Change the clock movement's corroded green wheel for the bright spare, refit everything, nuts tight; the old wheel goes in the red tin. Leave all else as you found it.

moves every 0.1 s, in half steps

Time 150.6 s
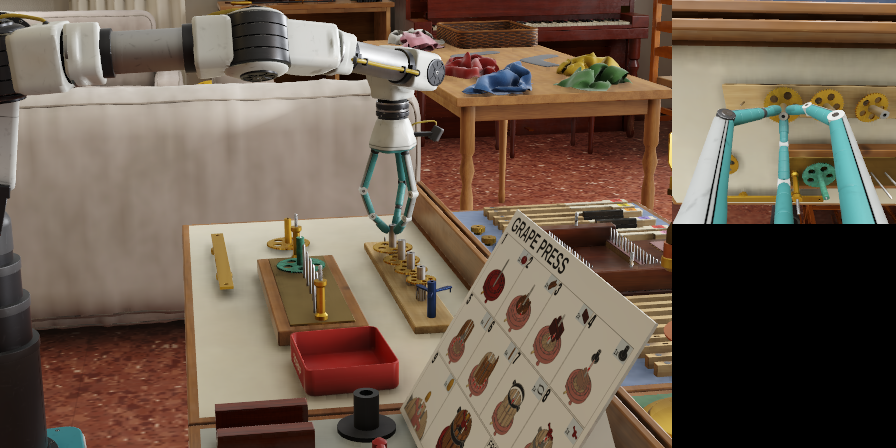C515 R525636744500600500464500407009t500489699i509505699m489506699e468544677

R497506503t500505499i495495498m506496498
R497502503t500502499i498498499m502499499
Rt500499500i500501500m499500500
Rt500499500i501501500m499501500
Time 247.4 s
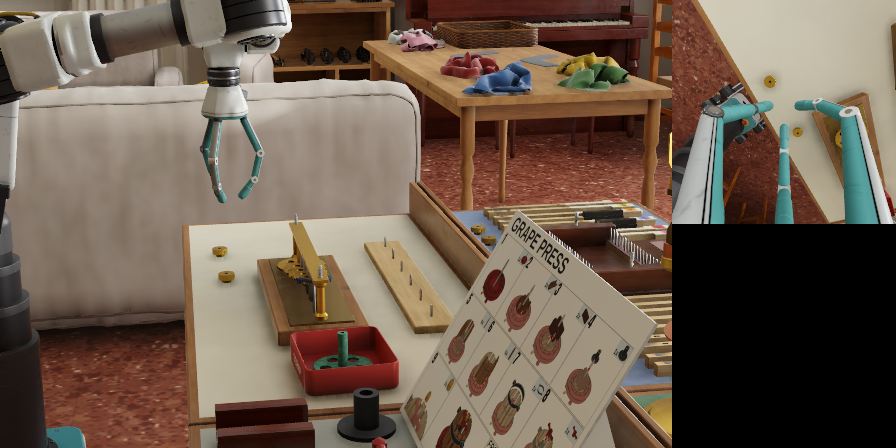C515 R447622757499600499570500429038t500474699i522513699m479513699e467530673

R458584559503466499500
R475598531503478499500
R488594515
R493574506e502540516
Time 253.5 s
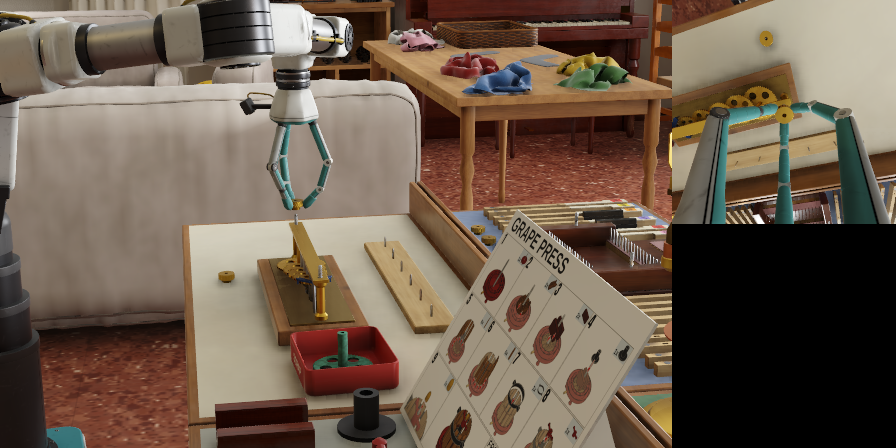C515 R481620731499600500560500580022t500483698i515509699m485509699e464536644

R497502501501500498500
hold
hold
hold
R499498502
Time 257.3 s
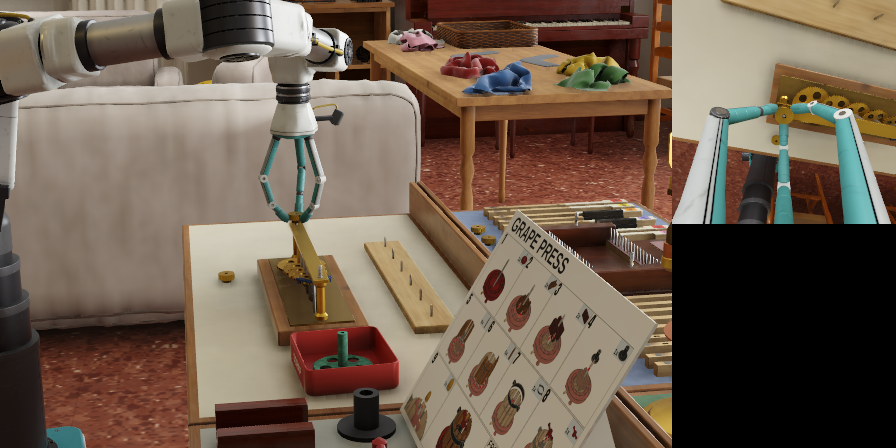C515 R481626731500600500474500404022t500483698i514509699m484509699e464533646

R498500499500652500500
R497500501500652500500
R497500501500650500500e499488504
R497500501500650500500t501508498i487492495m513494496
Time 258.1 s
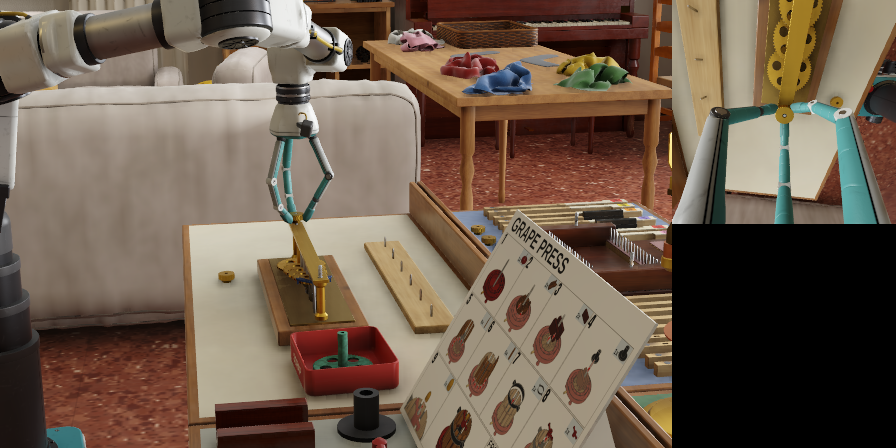C515 R481626731500600500405500531022t500483698i515508699m485510698e463528647

R497500501500652500500
R499500502500652500500e498484510
R497500501500650500500t501508498i485494495m510492496
R497500501500642500500
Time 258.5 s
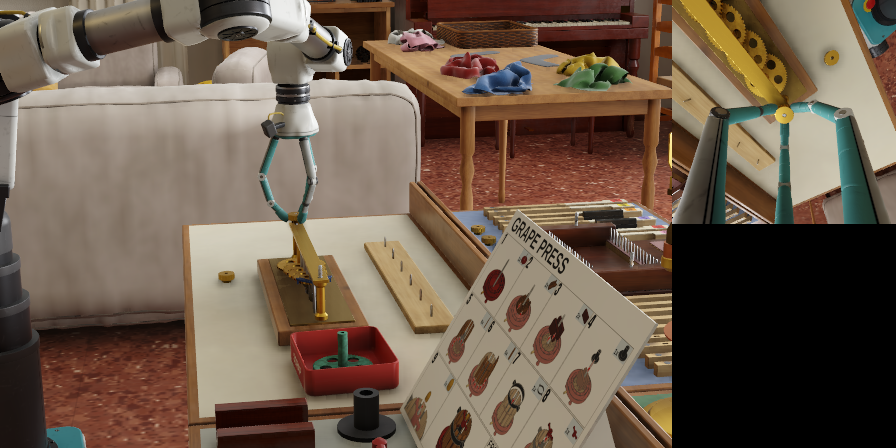C515 R481626731500600500458500591022t500483699i516508699m486509698e463525649

R497500501500606500500
R499500502
hold
hold
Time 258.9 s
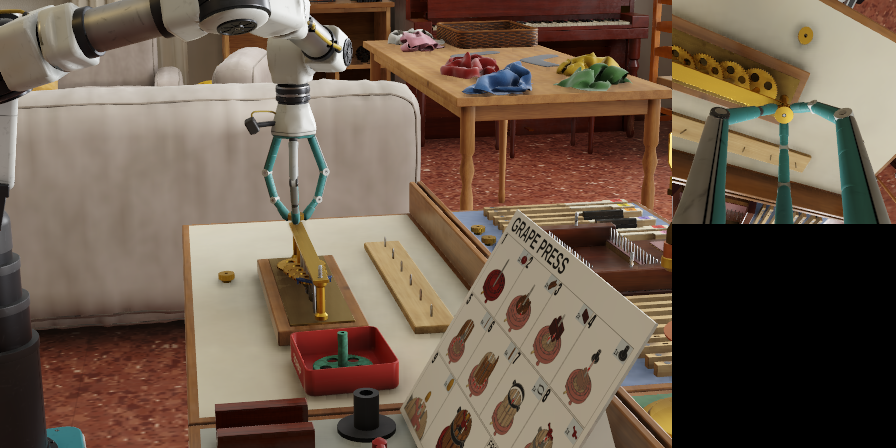C515 R481626731500600500502500600022t500483699i515508699m485508698e463524649

hold
hold
R499500502500498500500t501507498i488495496m508495497
R499500502500494500500t500502499i496498499m503498499
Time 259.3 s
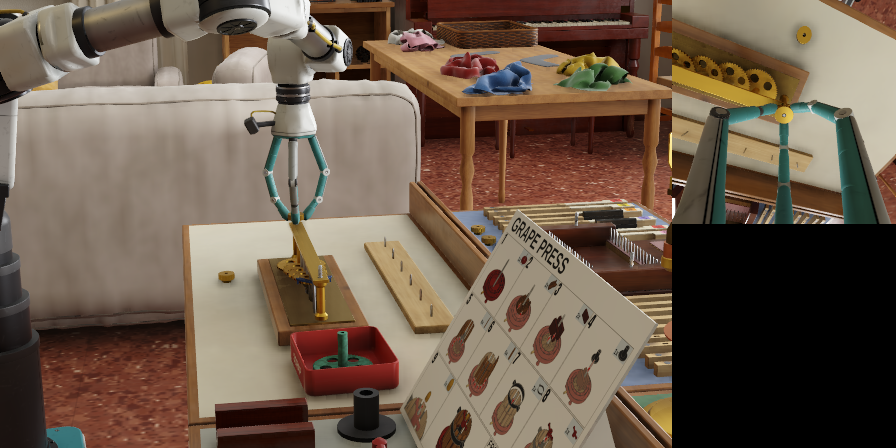C515 R481626731500600500503500600022t500482699i515508699m485509698e463524649

R499500502500490500500t500499500i501500500m499500500
R497500501500480500500t500499500i501501500m499501500
R498500499500444500500t500499500i501501500m498501500
R497498501500404500500t500498500i501501500m498502500e502512494
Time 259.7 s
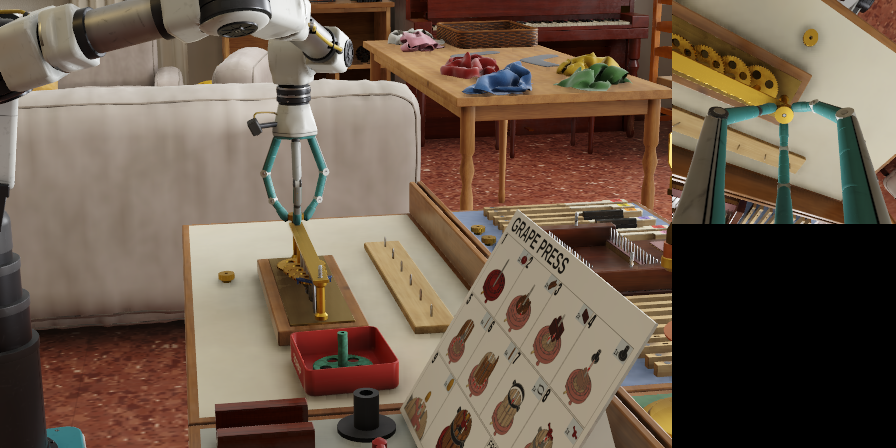C515 R481627731500600500486500599027t500480699i518510699m483509699e463524649

R497498501500372500500t500498500i502501500
R497498501500358500500
R497498501500354500500
R497498501500352500500t500499500m499500500
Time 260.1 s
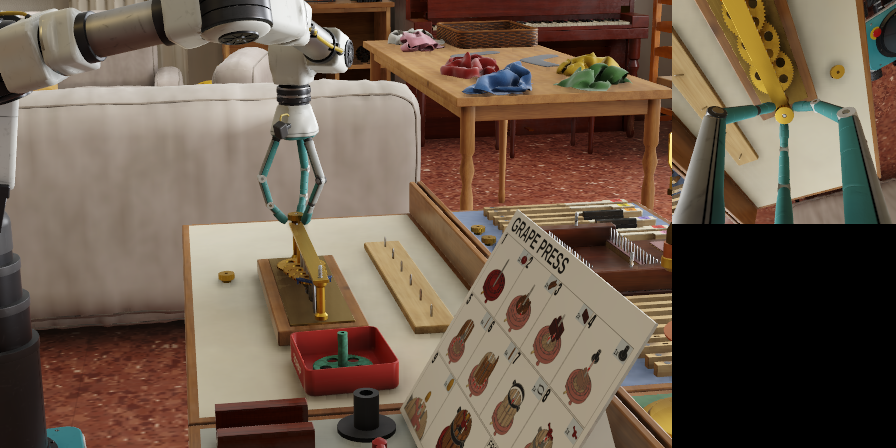C515 R481627731499600500422500563030t500479699i519511699m482511699e463527648

R497498501501350498500i501501500e502518490
R497498501501350498500t500499501m498501501
R497498501500350500500t500499501
R497498501500350500500
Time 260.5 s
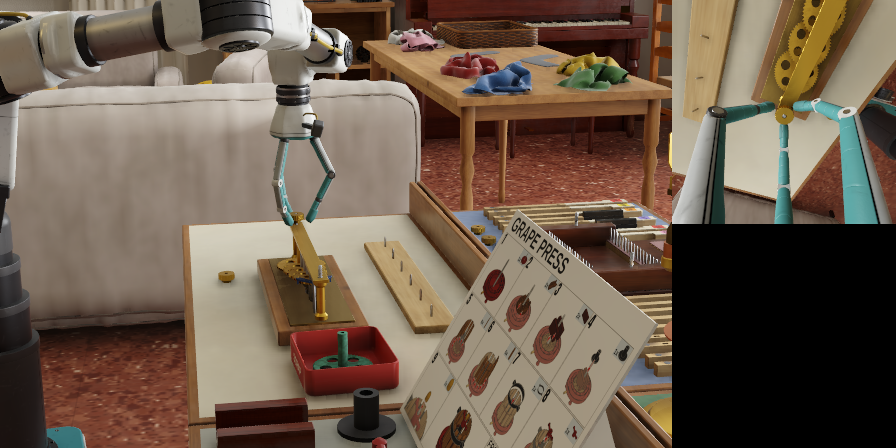C515 R481627731500600500401500487033t500477700i520511699m480511699e464530647

R497498501500350500500e502518494
R497498501500350500500
R497498501500350500500
R497496501500350500500e501514496
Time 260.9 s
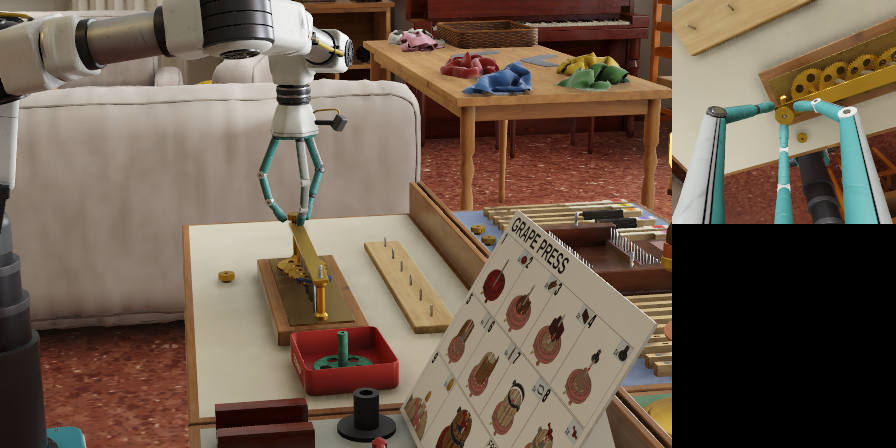C515 R481627731500600500441500420034t500477700i520511699m480512700e464532647

R498498499500350500500
R497498501501350498500
R497498501500350500500e500512494
R497498501500350500500
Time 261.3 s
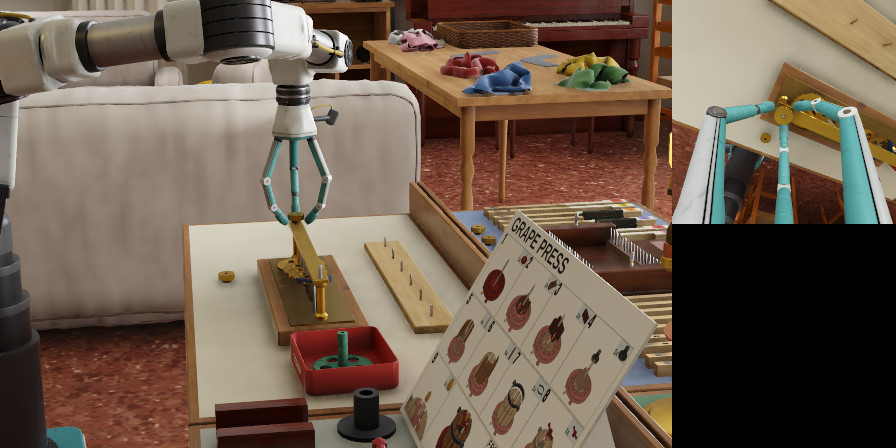C515 R481627731500600500517500401034t500477700i520511699m480512700e464534646

R499496502500350500500
R497498501500350500500
R497498501500350500500e500512494
R497498501500350500500
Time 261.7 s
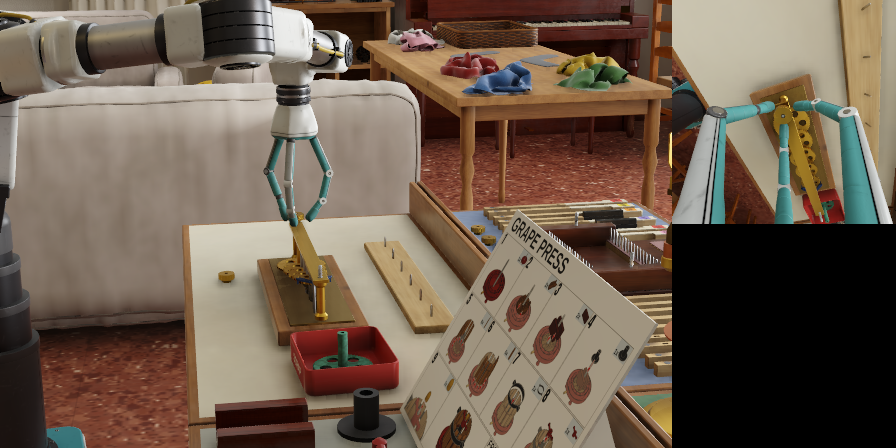C515 R481627731500600500583500444034t500477700i520511699m480512700e464536646

R497496501500350500500
R497496501500350500500
R497498501500350500500e501510498
R497498501500350500500
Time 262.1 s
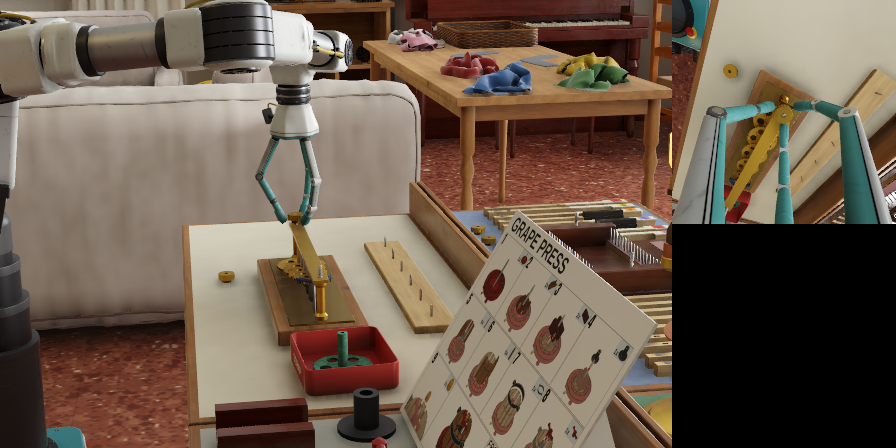C515 R481627731500600500598500522034t500477700i520511699m480512700e464538645

R497498501500350500500
R497498501500356500500t500504500i498499501m502499500
R497498501500392500500t500506500i496498501m504498500
R497498501500434500500t500506500i496498500m504497500
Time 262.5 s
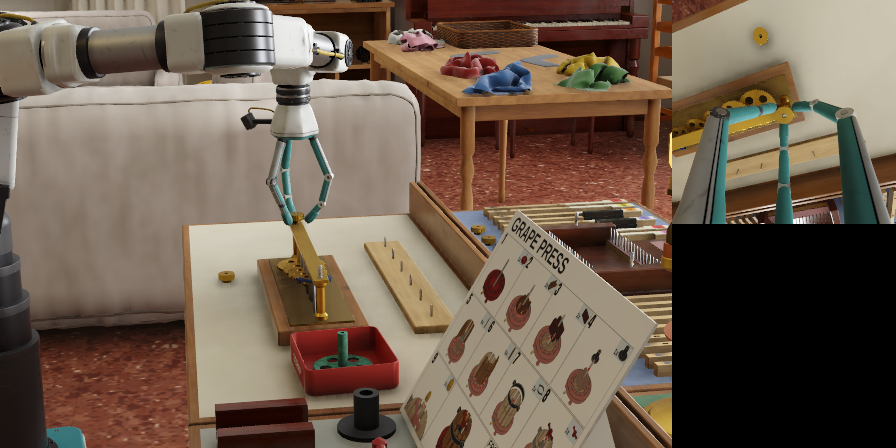C515 R481627731500600500560500580026t500481700i517510700m483510700e465539645

R499498502500472500500t500506500i495497500m504497500
R499498502500500500500t500501500i495497500m504497500e499496497
R499498502500546500500t500504499i496497499m504498499e499492502
R497498501500592500500t500509497i492495496m508496497
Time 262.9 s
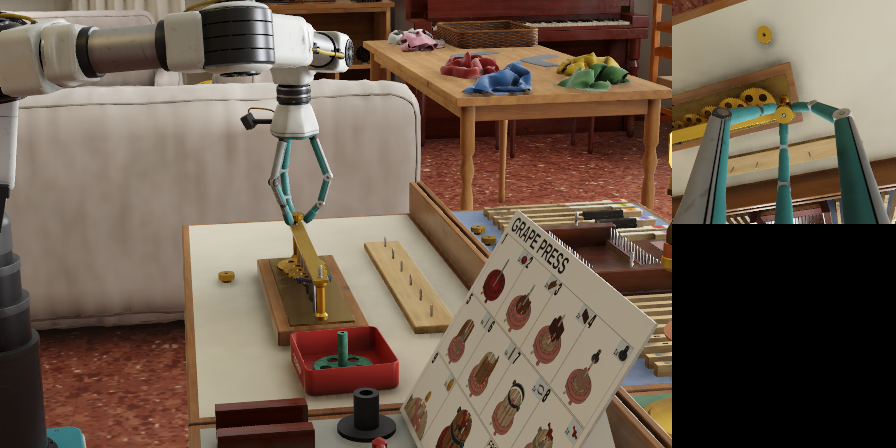C515 R481627731500600500564500577023t500482700i516508700m485509700e464539645

R497498501500626500500t500514495i486493494m513493495
R497498501500644500500i485493494m513491495
R499498504500650500500m512491495e499490502
R499498504498652499500
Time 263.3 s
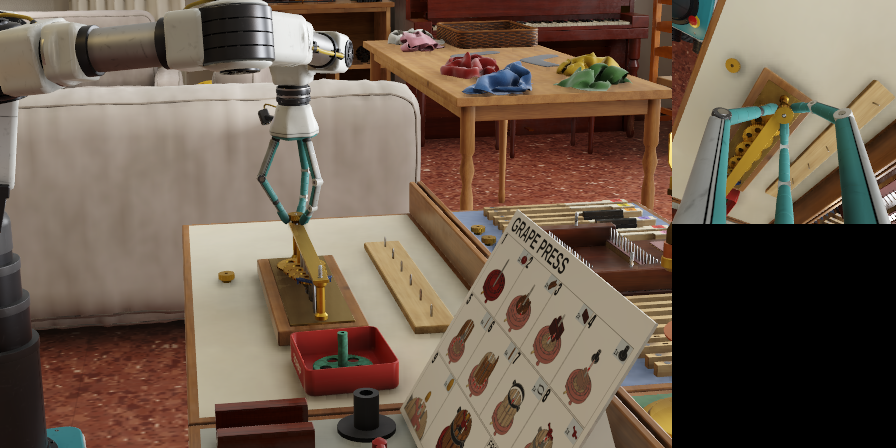C515 R481627731500600500599500512022t500483700i515509699m485509699e464538645

R499496502498652499500m512491495
R499496502500652500500
R499496502500654500500
R499496502501654498500e498488499
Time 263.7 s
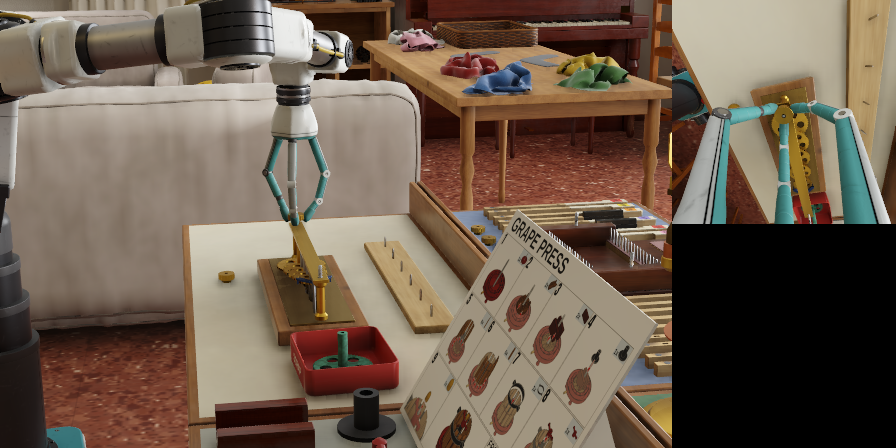C515 R481627731499600500577500436022t500483700i515509699m485509699e464536645

R499496502501654498500
R499496502501654498500
R499498502500654500500i489491496m513490495
R499498502500654500500e499492502
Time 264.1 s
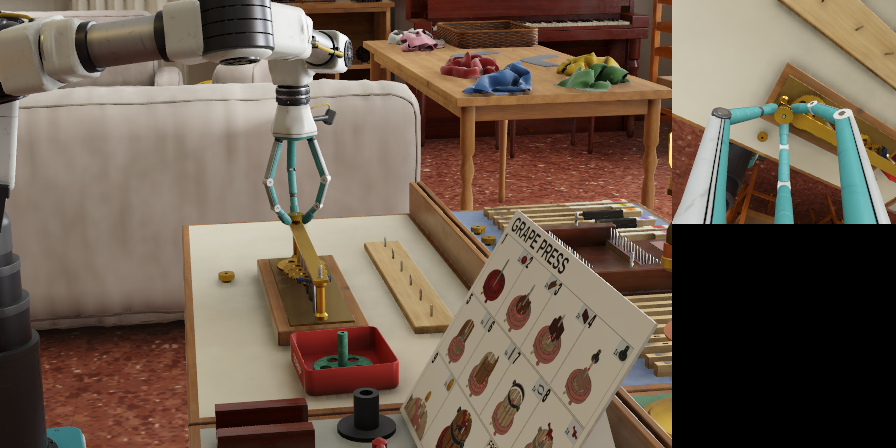C515 R481627731500600500505500400022t500483699i514509699m485509700e464534646

R499496502500654500500
R499496502498652499500
R500496500500652500500e499488504
R500498500500652500500
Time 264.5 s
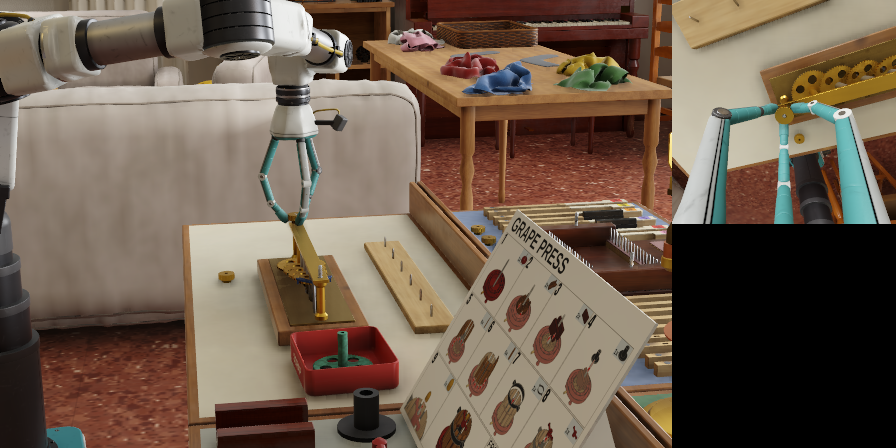C515 R481627731500600500430500429022t500484699i515509699m485509700e464533646

R500498500500654500500
R500498500498654499500e497484501
R500496500498654499500
R500496500498654499500i487491495m513489494
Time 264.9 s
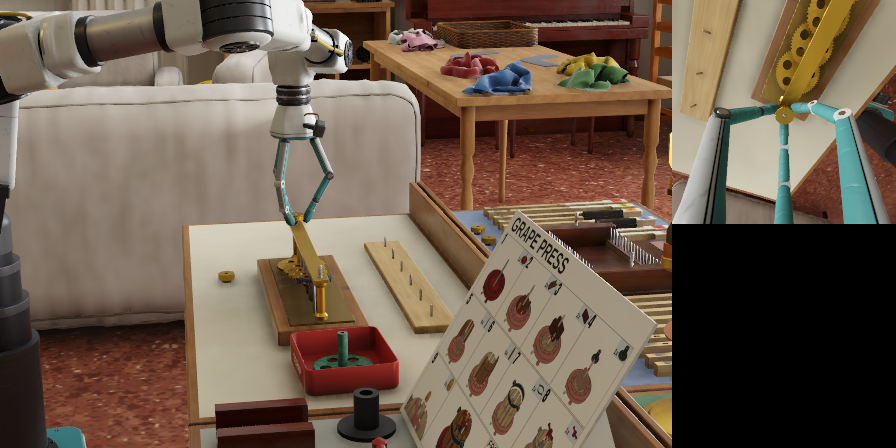C515 R481627731500600500400500503022t500484699i515509700m485509699e464530647

R498498499500654500500e497482503
R498498499500654500500
R497496501500652500500
R497496501500652500500
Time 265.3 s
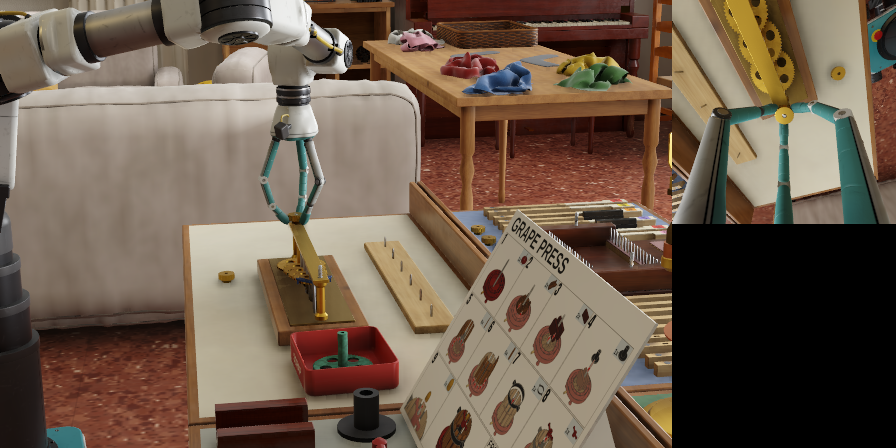C515 R481627731500600500434500575022t500484699i515509700m485508699e463527648

R497496501500652500500
R497496501500646500500e497482507
R497498501500608500500
R497496501500564500500
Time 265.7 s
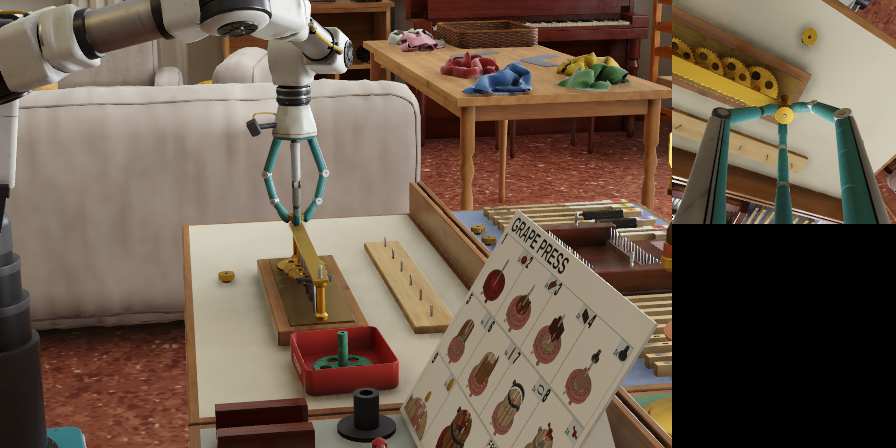C515 R481627731500600500499500600021t500484699i516509700m485506699e463524649

Rt500511497m513494496
hold
hold
hold
R497498503500496500500t500509497i489494496m510496497
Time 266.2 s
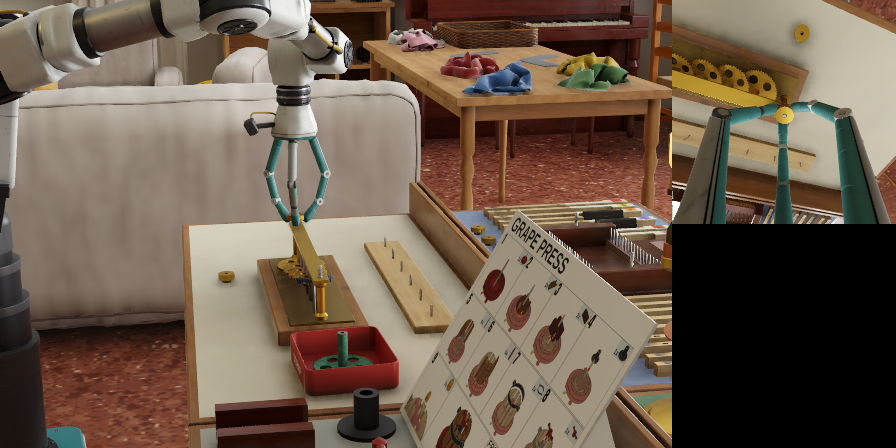C515 R481627731500600500507500600021t500483699i516508700m485506699e463523649

R497498503500494500500t500503499i496498499m503499499
R497496503500490500500t500499500i501500500m499500500
R497496503498480499500t500499500i501501500m499501500
R497498501498444499500t500499500i502501500m499501500
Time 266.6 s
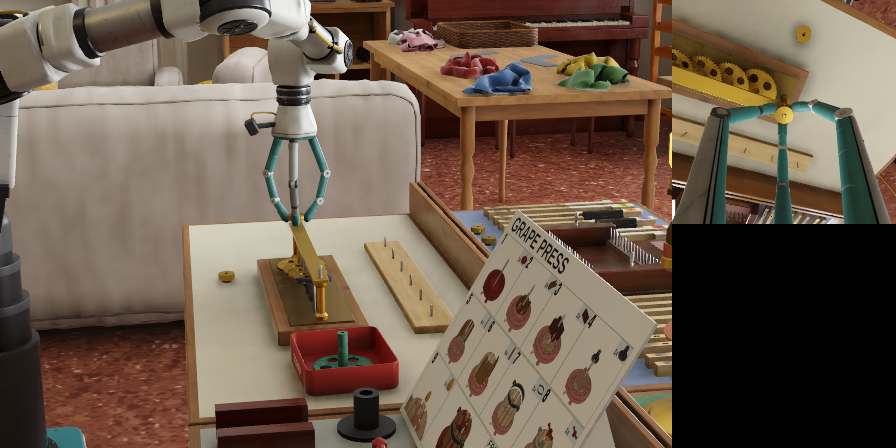C515 R481627731500600500502500600025t500481700i518509700m483507699e463524649

R497498501500406500500t500498500i502501500m499502500
R497498501500374500500t500495500i503502500m497503500
R497498501500358500500m497503500e502520488
R497498501500352500500t500498500
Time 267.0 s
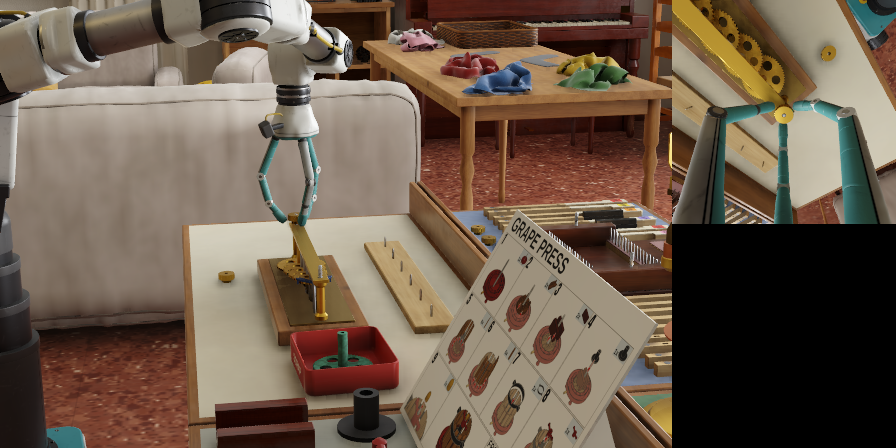C515 R481627731500600500447500585033t500476700i520511700m480510699e463526648

R497498501500350500500
R498498499500350500500m500501501
R498498499500350500500e502516494
R497498501501350498500m500501500
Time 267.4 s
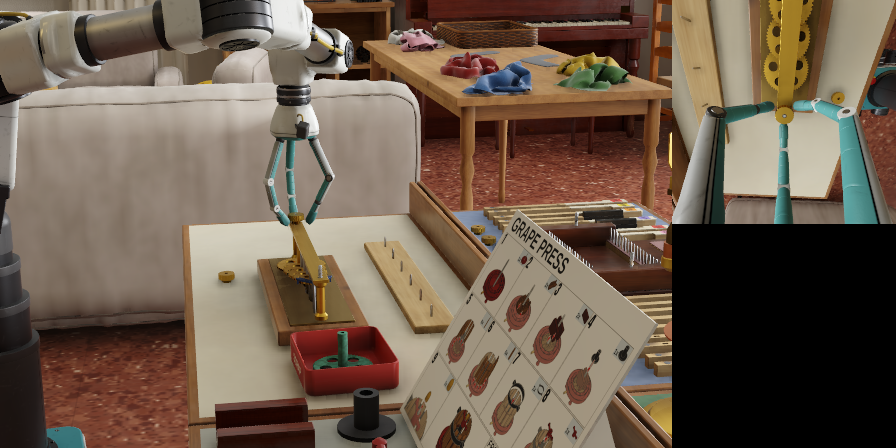C515 R481627731499600500402499521035t500476700i521511700m479511700e464529647

R497496501501348498500
R497496501501348498500
R497498501500348500500
R497498501500350500500e501514496
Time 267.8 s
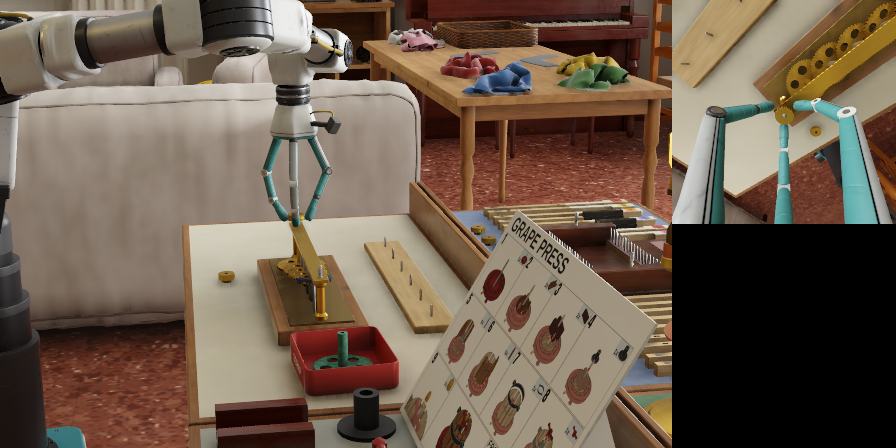C515 R481627731500600500418500443035t500476700i521511700m480512700e464532646

R499498502500350500500
R497498501500350500500
R497498501500348500500
R497498501500348500500
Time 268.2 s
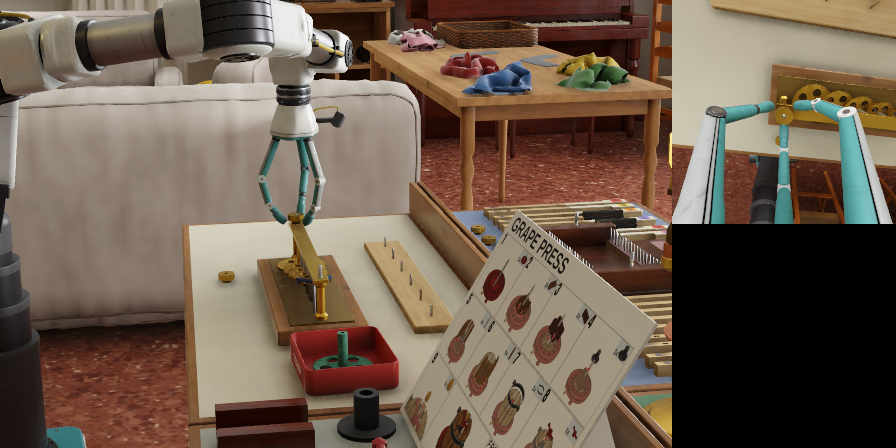C515 R481627731500600500485500401035t500476700i521511700m480512700e464534646

R497498501500348500500e500512494
R497498501501350498500
R497498501500350500500
R497498501500350500500
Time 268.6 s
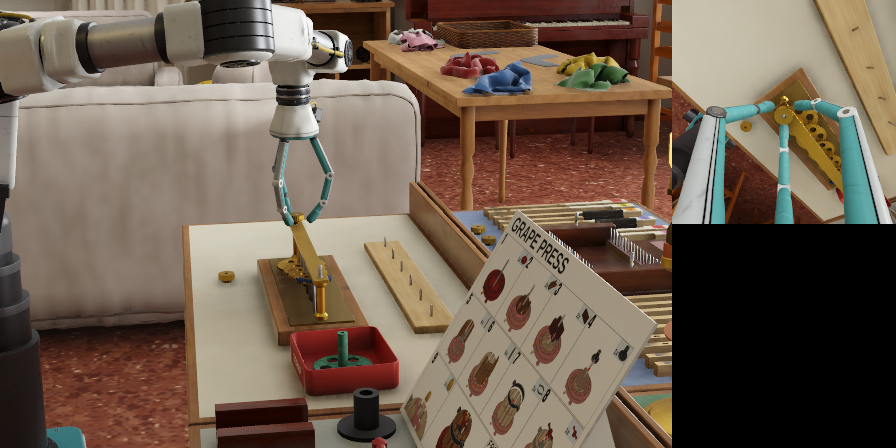C515 R481627731500600500562500421035t500476700i521511700m480512700e464536646

R497498501500348500500e500512494
R497496501500348500500
R497496501500348500500
R497498501500348500500e501510498
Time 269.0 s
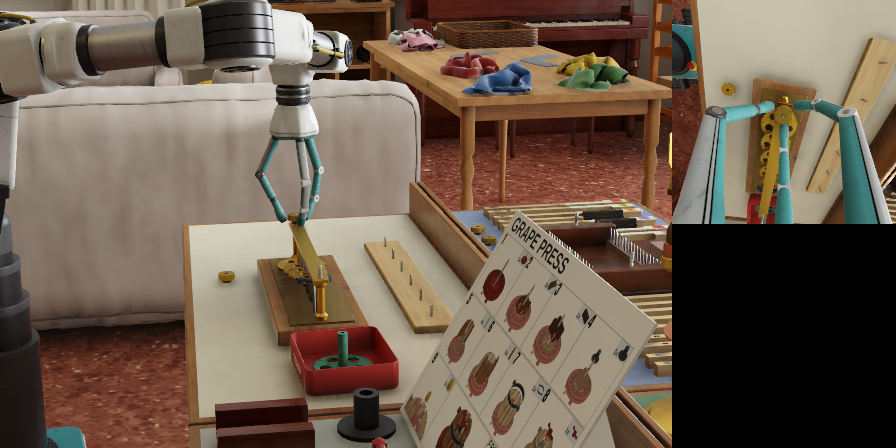C515 R481627731500600500600500491035t500476700i521511700m480512700e464537645

R497498501500350500500
R497498501500350500500
R497498501500356500500t500504500i497499500m502499500
R499498502500390500500t500506500i495498500m504498500
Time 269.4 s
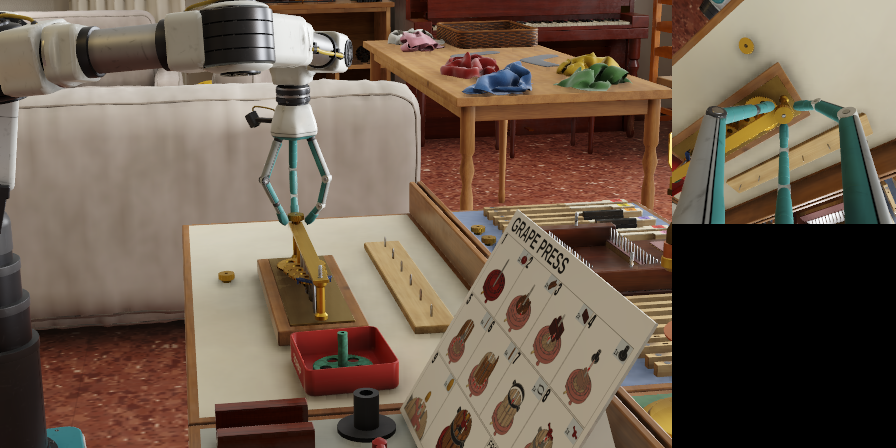C515 R481627731500600500576500565033t500478700i520511700m480512700e465539645

R499498502500432500500t500506500i495497500m504498500
R497498501500470500500t500506500i495497500m504497500e500500500
R497498501500500500500t500501499i499499499m504497500
R497498501500548500500i500499499m504497500
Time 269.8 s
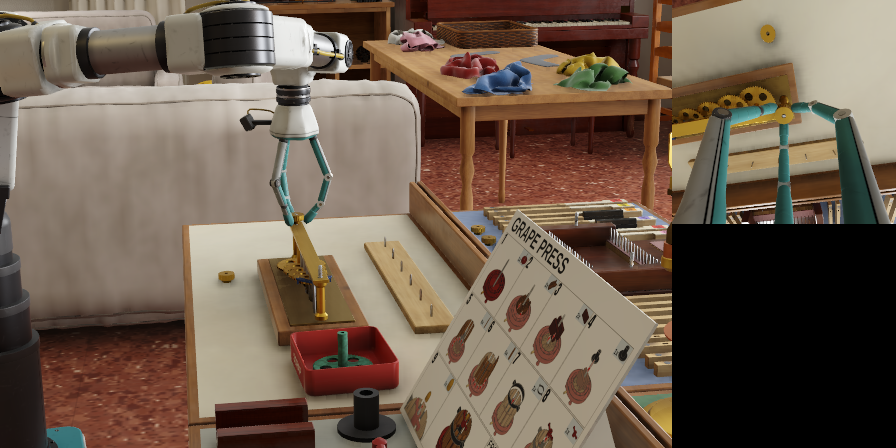C515 R481627731500600500555500584024t500482700i516510700m484509700e465539645

R499498502500592500500t500506498i494496498m504498498
R497498501500626500500t500511497i488493496m508495496e499492502
R497498501500644500500t500512497m508493496
R497496501498650499500m508492497
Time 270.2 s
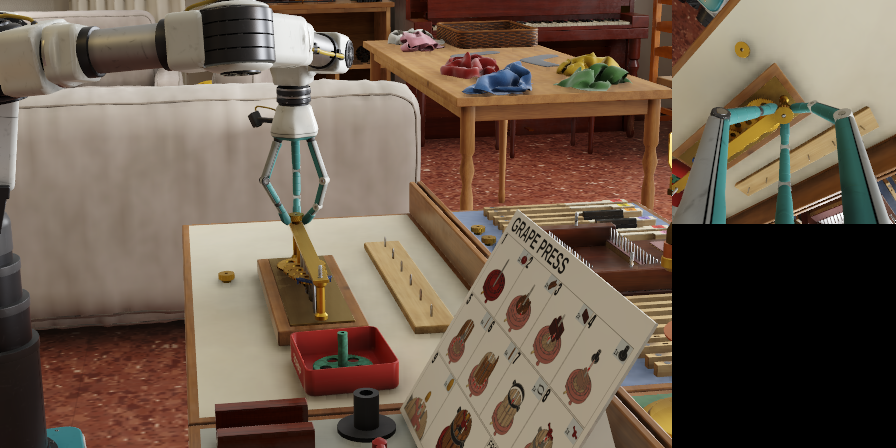C515 R481627731500600500591500542022t500482699i515509699m486510699e465538645

R497496501498652499500t500510497i490494497
R497496501500652500500e499492502
R497496501500654500500
R497496501501654498500
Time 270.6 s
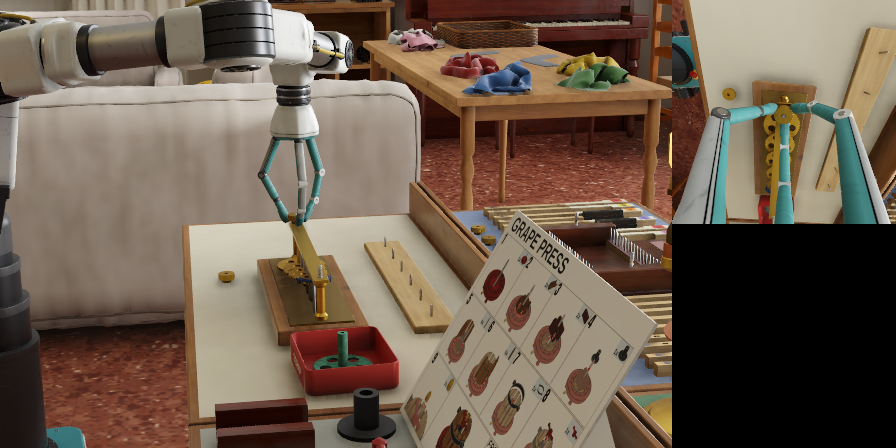C515 R481627731500600500593500462022t500483699i514509699m486509699e464537645

R499498502500654500500
R499498504500652500500m508491497e499492502
R499498504500652500500
R499496502498654499500
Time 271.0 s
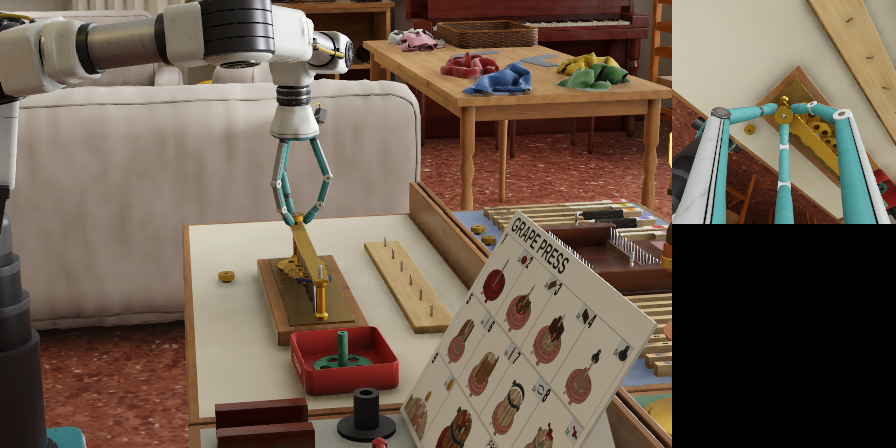C515 R481627731500600500535500406022t500483699i514510699m485509700e464535646

R497496501498654499500t500511497i491492496m511490495e499486504
R497496501500654500500t500512497i489491496m512489495
R497498501500654500500t500513497i488490495m514488494
R499498502500654500500
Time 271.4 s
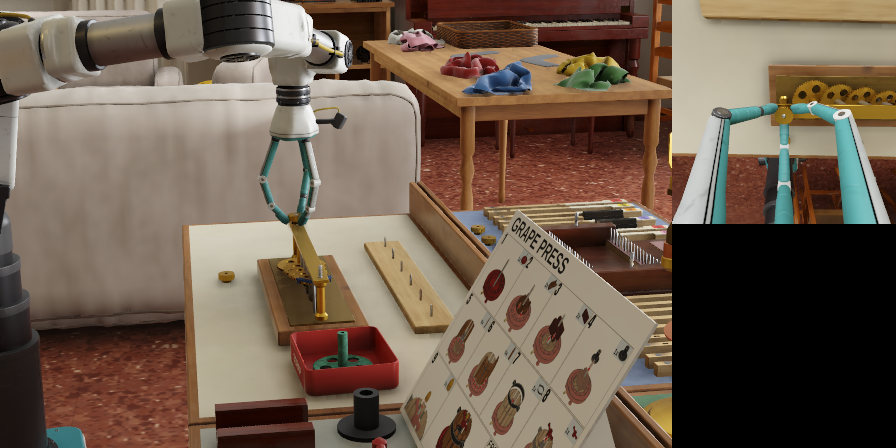C515 R481627731500600500455500411021t500483700i514510699m485509700e464533646

R499498502500652500500t500511497i490491496m511489495e499488504
R499498502498652499500t500509497i492492497m509491496
R499498502498652499500t500510497i490491496m510489495
R499498502498654499500t500511496i489490495m512488494
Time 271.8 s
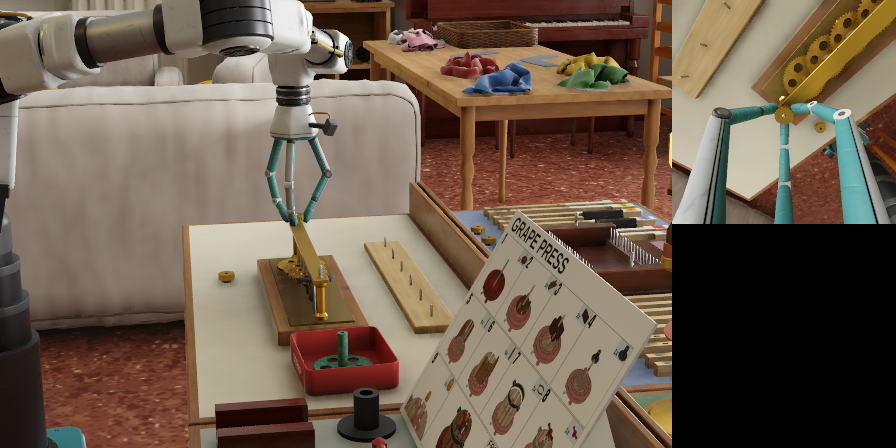C515 R481627731500600500404500472022t500483700i514510700m485510699e464531647

R499498502500654500500t500512496i487489495m513487494e498484506
R499498502500654500500
R499496502500654500500m512487494
R499498502500652500500
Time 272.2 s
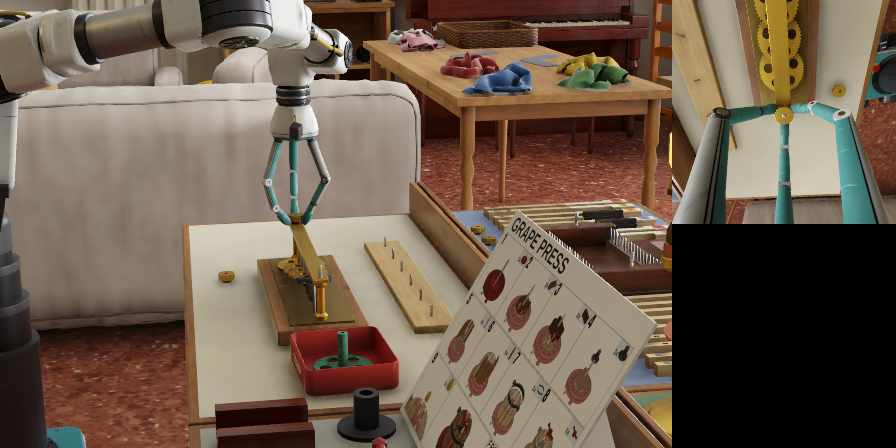C515 R481627731500600500415500552021t500483699i515509700m486509699e463528648

R499498502500652500500
R499498502498652499500e497480507
R499496502498646499500
R499496502498608499500t500511497i489492496m509489496
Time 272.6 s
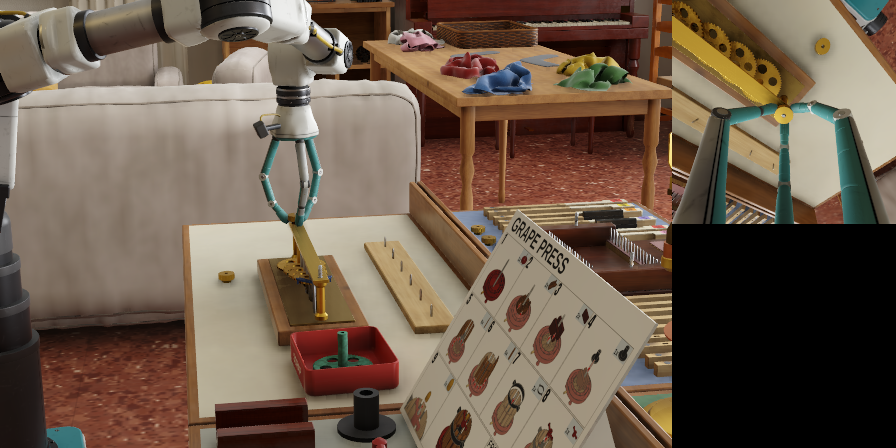C515 R481627731500600500479500598021t500483700i515509700m486509699e463525649

R498496499500564500500t500512496i487492495m510488495
Rt500511497i488493496m508489496
Rt500510498i491494497m506490497
hold
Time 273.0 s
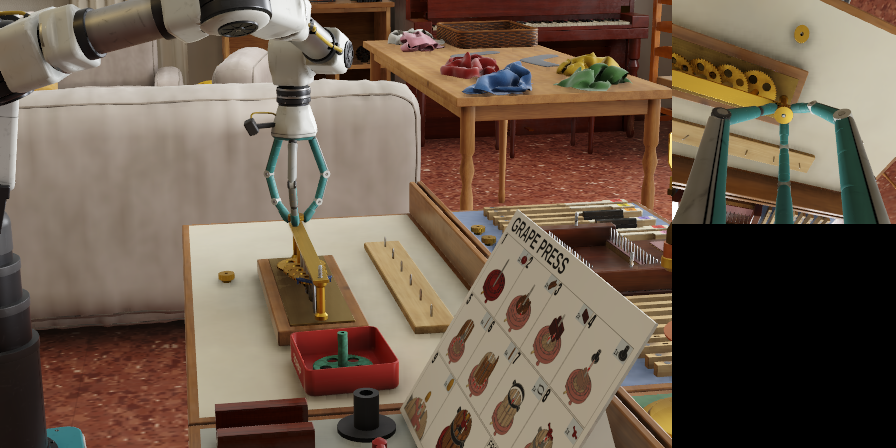C515 R481627731500600500507500600022t500482700i515509700m486509699e463524649

Rt500511497i490493497m508490496
Rt500509497i492494497m507492497
R497498501500498500500t500503499i497498499m502497499
R497498501500494500500t500499500i501500500m499500500
R497498501500490500500t500498500i501500500m499500500
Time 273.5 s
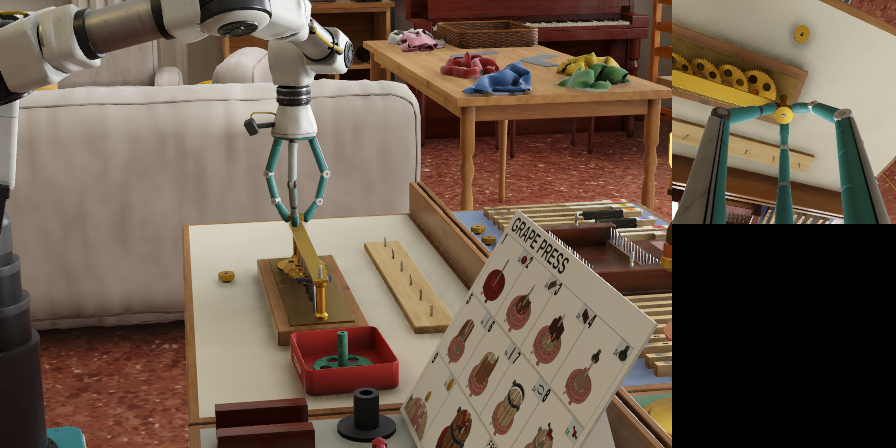C515 R481627731499600500505500600025t500481700i516510700m484509699e463524649

R497498501501480498500t500498500i502501500m498501500
R497498501501444498500t500498500i502501500m498501500
R497498501500404500500t500495500i504502500m496502500
R497498501500374500500t500496500e503518493
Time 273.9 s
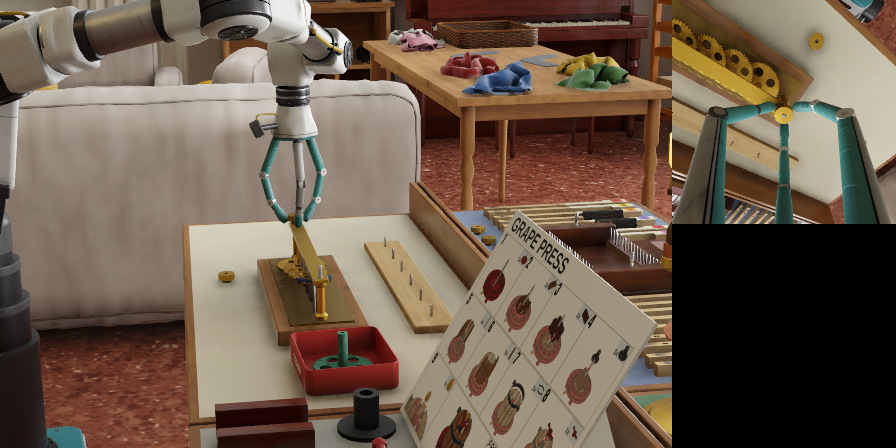C515 R481627731500600500473500596033t500476700i519512700m481511700e463525648

R497498501500358500500t500498500
R497498501500352500500t500501499
R497498501500350500500
R500496500501350498500e502518494
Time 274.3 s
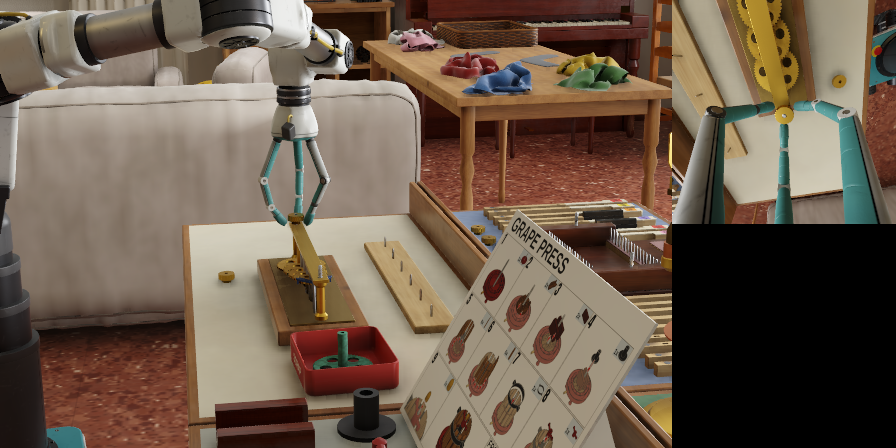C515 R481627731499600500413499549034t500477699i521512700m480512700e464528648

R497498501501350498500i500499499
R497498501501348498500
R497498501500348500500
R497498501500348500500e502518494
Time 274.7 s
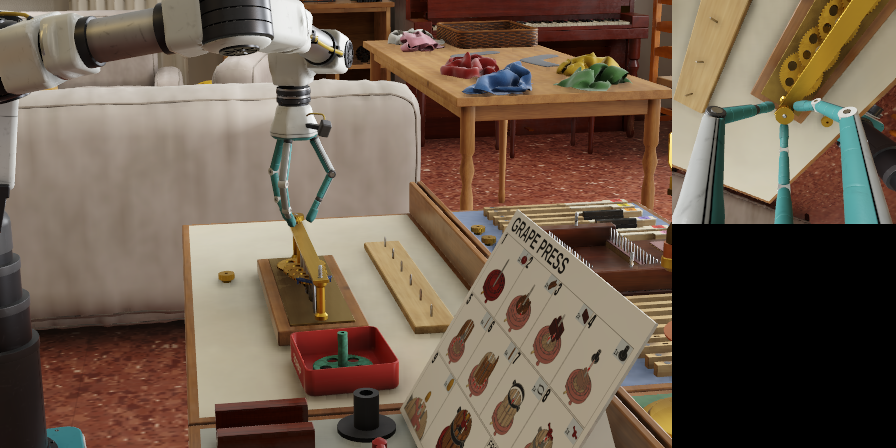C515 R481627731500600500405500470034t500477699i520511699m480512700e464531647

R497498501500350500500
R497496501501350498500
R497496501501350498500
R497498501500348500500e501514496
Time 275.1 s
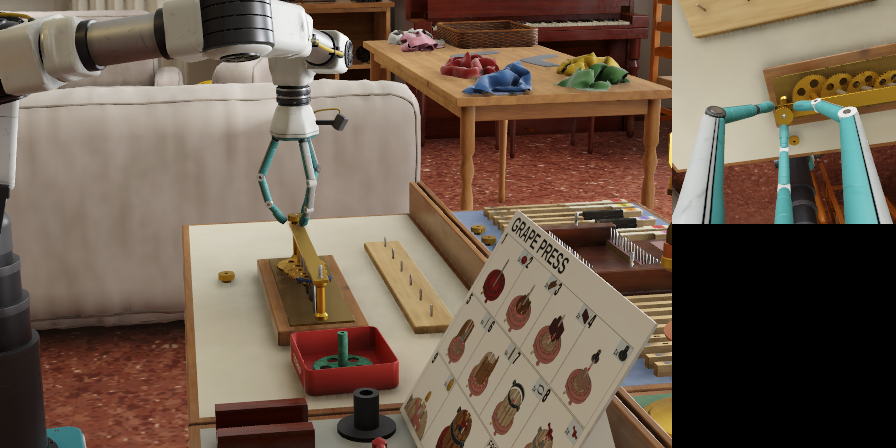C515 R481627731500600500456500410034t500477699i520511699m480512700e464533646

R497498501500348500500
R497498501500348500500
R497498501500350500500e500512494
R497498501500350500500
